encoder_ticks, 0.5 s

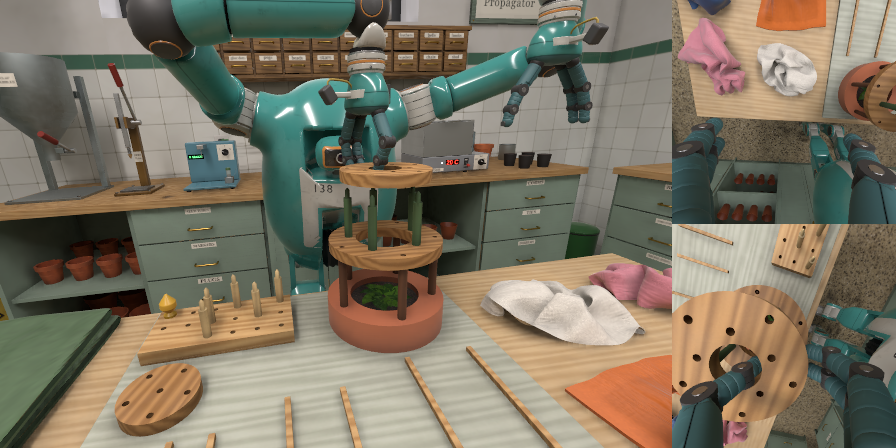R joints 114 41 -74 105 -69 90 69, 359 4 1087, -1 0 -100, -94 -35 1, 41, tips 0 -30 145, 12 29 146, -12 29 147. L joints 99 92 -60 110 -66 106 -45, 370 337 1157, 0 0 -100, 0 -100 0, 126, tips 0 75 145, 12 -74 147, -12 -74 147. Torso joints 480. Base. Camera 900 -151 1160, -94 17 -30, 19 98 -4
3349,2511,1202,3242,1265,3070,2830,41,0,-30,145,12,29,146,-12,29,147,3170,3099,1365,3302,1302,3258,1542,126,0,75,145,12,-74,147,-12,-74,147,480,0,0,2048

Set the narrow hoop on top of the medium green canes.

3328,2517,1193,3279,1232,3040,2839,27,0,-12,140,12,15,143,-12,12,142,3170,3099,1365,3302,1302,3258,1542,126,0,75,145,12,-74,147,-12,-74,147,480,0,0,2048
